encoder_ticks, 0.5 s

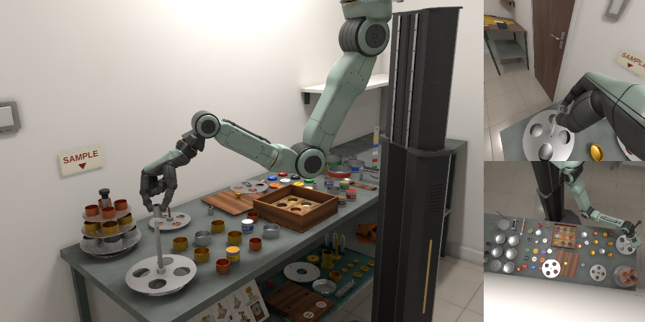R joints -7 22 99 0 -79 34, 727 112 232, 13 35 -93, 94 -34 0, 5, tips 20 41 148, 21 76 150, 8 54 76, -14 51 68. Torso joints 760. Camera 683 1171 657, -17 -94 -28, -98 19 -4
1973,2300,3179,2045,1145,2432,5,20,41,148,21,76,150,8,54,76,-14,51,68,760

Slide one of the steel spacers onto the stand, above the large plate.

1963,2304,3161,2039,1162,2442,0,21,52,145,23,64,147,8,53,77,-14,51,68,760
